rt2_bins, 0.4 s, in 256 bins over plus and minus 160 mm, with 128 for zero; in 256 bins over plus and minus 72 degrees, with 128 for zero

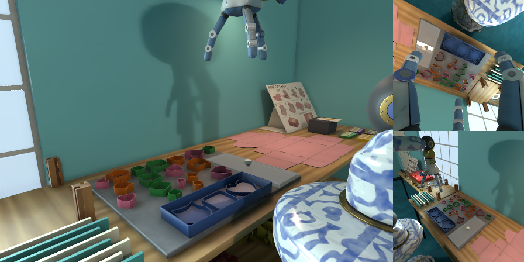R 384 19 391, 1 0 -100, 0 100 0, 142, tips 0 -82 147, 71 41 147, -71 41 147. Base. Camera -46 481 354, 78 -59 -23, -61 -79 -3

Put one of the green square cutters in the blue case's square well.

0 134 128 126 128 129 128 0 128 128 128 128 128 128 128 128 128 158 131 128
